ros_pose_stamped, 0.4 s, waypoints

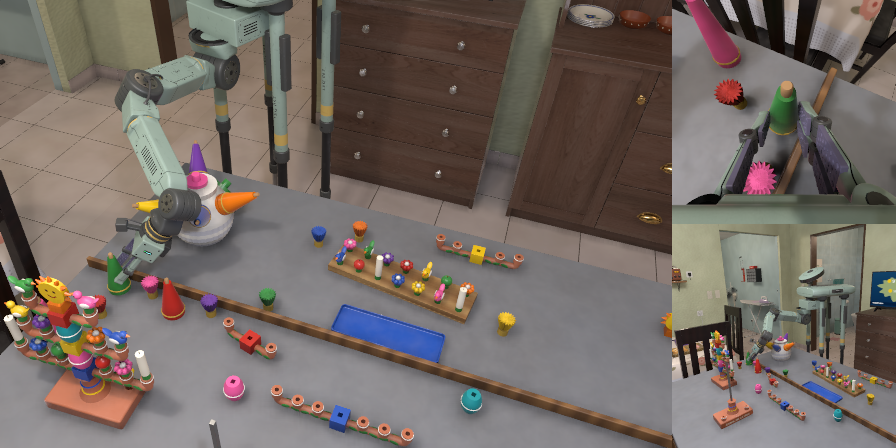R 825 309 64, 45 -45 -77, -70 -71 1, 35. Base. Camera 1292 1284 1085, -60 -45 -66, -63 78 3
pose: {position: {x: 0.8252, y: 0.3086, z: 0.0643}, orientation: {x: 0.871, y: -0.355, z: 0.312, w: 0.132}}
gripper: {position: 0.0353}
base: {forward: 0.0000, left: 0.0000, turn_left: 0.000}

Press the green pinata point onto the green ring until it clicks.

pose: {position: {x: 0.7954, y: 0.3271, z: 0.1433}, orientation: {x: 0.934, y: -0.168, z: 0.287, w: 0.133}}
gripper: {position: 0.0335}
base: {forward: 0.0003, left: 0.0000, turn_left: 0.000}
